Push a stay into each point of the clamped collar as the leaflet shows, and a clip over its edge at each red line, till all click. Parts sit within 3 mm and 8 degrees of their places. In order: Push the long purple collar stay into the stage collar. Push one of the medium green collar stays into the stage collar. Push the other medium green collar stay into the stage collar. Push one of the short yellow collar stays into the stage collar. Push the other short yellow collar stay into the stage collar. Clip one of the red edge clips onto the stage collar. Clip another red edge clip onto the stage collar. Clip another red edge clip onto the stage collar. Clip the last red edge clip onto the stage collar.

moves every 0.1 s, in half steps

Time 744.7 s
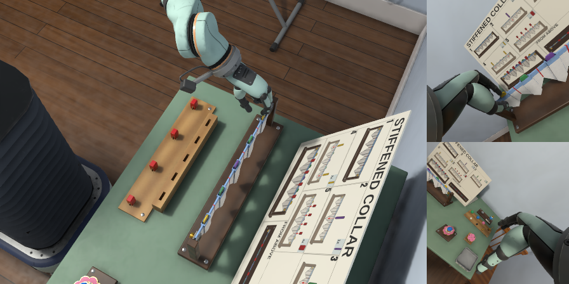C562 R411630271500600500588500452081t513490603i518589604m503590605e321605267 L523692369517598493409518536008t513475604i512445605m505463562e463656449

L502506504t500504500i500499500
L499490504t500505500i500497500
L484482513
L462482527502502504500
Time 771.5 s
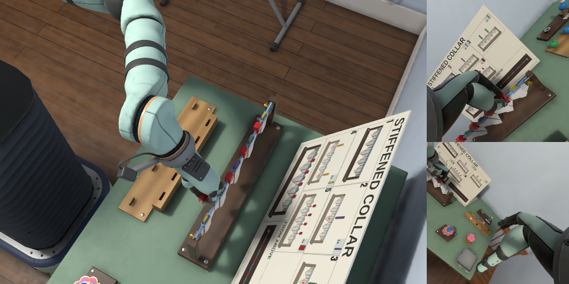C562 R412631271500600500588500452081t513490603i518589604m503590605e320605267 L498688321501600500412501547000t512470604i514452606m506463553e461652406

L536508494
L518506498
hold
hold
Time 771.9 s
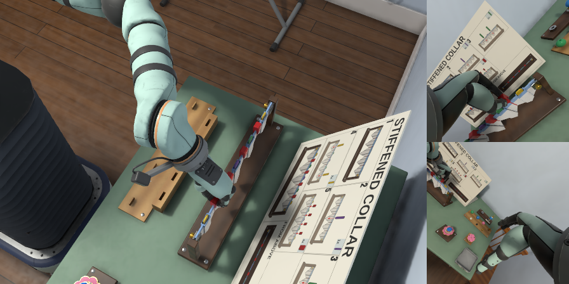C562 R412631271500600500588500452081t513490603i518589604m503590605e320605267 L502690320501600499412501547000t512470604i514452606m506463553e460653404

hold
hold
hold
L498500503493490503500
L497504505488482504500
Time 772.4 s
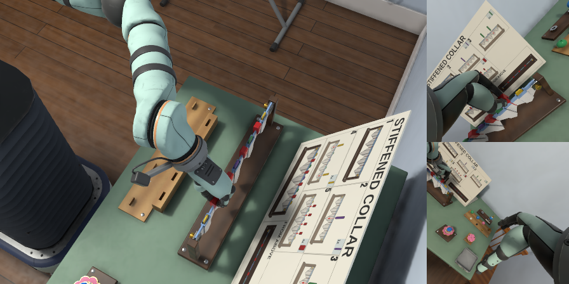C562 R412631271500600500588500452081t513490603i518589604m503590605e320605267 L502690320501600499411502546000t512470604i514452606m506463553e460653404

L497508505492488501500
L498512503497496500500
L499516504
L499518504t508470485
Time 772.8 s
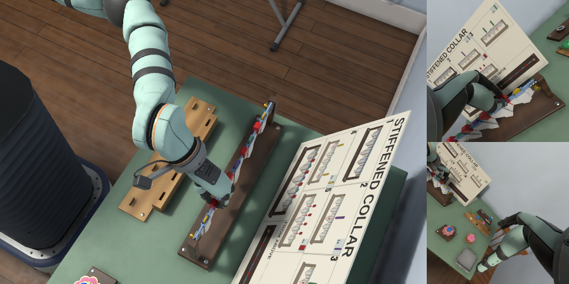C562 R412631271500600500588500452081t513490603i518589604m503590605e320605267 L501693320500600494408502539000t512470604i514452606m506463553e460655405

L498518503
L498520503
L499520502
Lt504470485
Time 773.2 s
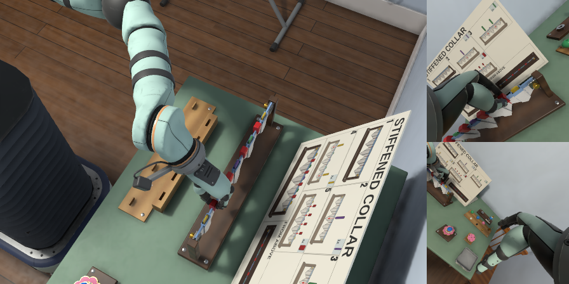C562 R411630271500600500588500452081t513490603i518589604m503590605e320605267 L501694320501600493408503539000t512470604i514452606m506463553e460656405

L499512502
L500506503
L500498503
L500490503
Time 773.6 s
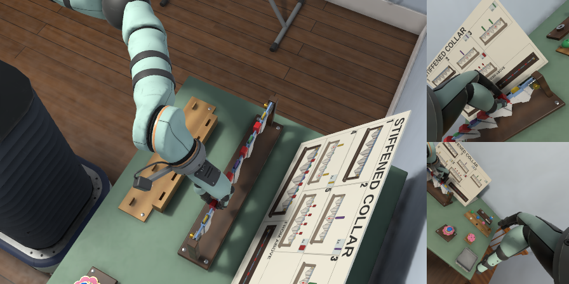C562 R412631271500600500588500452081t513490603i518589604m503590605e321605267 L501694320500600493408503539000t511470604i514452606m506463553e460656405

L500490503
L498490503
hold
hold
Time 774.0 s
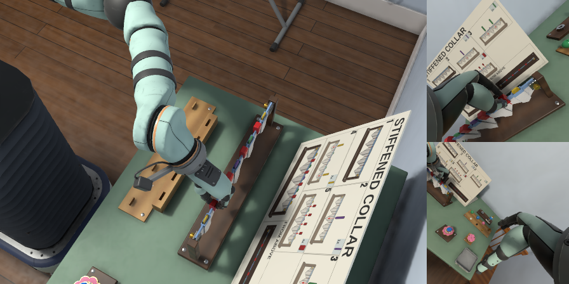C562 R412631271500600500588500452081t513490603i518589604m503590605e320605267 L502694320500600494408502539001t511471604i514453606m506463553e460656405

L498494503t504476489i504524488
L498496503t501491497i501509497
L498498503t500501500i500499500
L498494503t500501500i500499500
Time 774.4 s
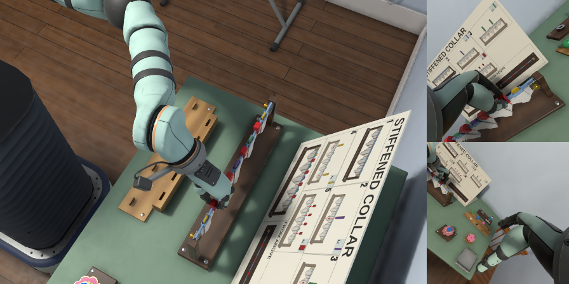C562 R412630271500600500588500452081t513490603i518589604m503590605e320605267 L501694320500600494408503539002t511472604i513452606m506463553e460656405

L498478503t500502500i500499500
L497460505t500502500i500499500
L483444517t500505500i499495499m500500501
L466436535t501509500i499489499m500502503e512466535
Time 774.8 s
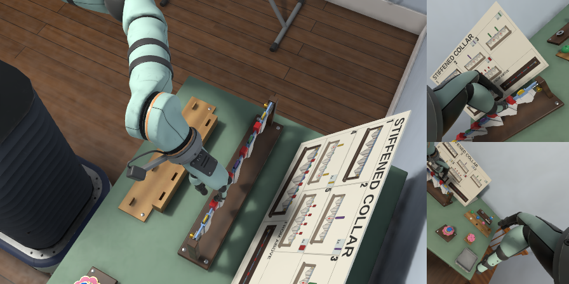C562 R412631271500600500588500452081t513490603i518589604m503590605e320605267 L499685322500600494408503539008t511476605i513448606m506463553e461652407

L452442554t501513500i499485500m500501506
L444454573t502512500i500486500m500500504
L441462581m499500505
L442464579m499500504
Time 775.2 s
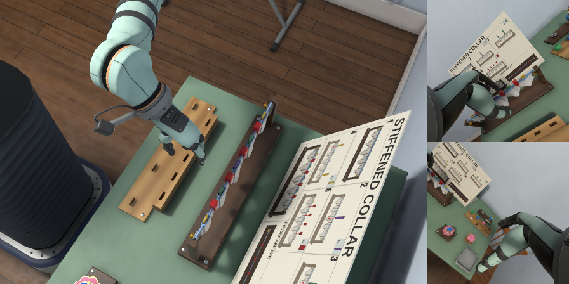C562 R412631271500600500588500452081t513490603i518589604m503590605e320605267 L487675337501600493408504539027t513488605i513433605m505464559e465646422

L454472563
L467482543m500499502
L482490522
hold
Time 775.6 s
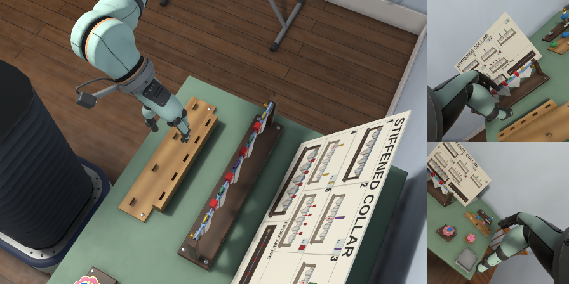C562 R412631271500600500588500452081t513490603i518589604m503590605e320605267 L482672345501600493408503539029t513489605i513432605m505463562e465642431

hold
hold
hold
hold
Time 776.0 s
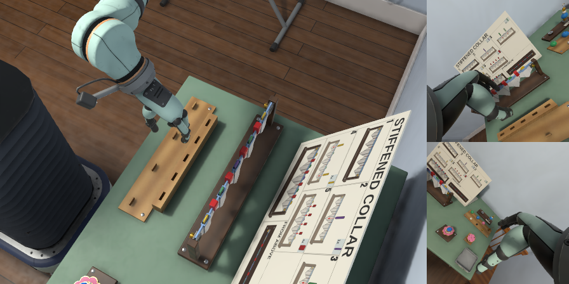C562 R412631271500600500588500452081t513490603i518589604m503590605e320605267 L482672345500600494408503539029t513489605i513432605m505463562e465642431

hold
hold
hold
hold
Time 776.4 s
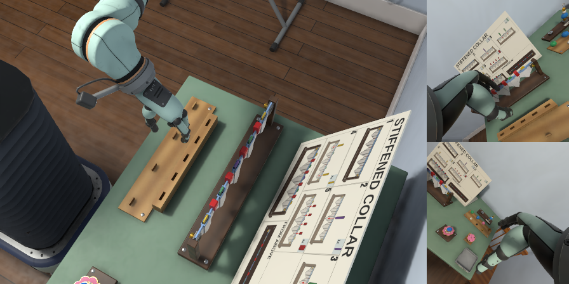C562 R412631271500600500588500452081t513490603i518589604m503590605e320605267 L482672345500600494408502539029t513489605i513432605m505463562e465642431

hold
L498496503
done
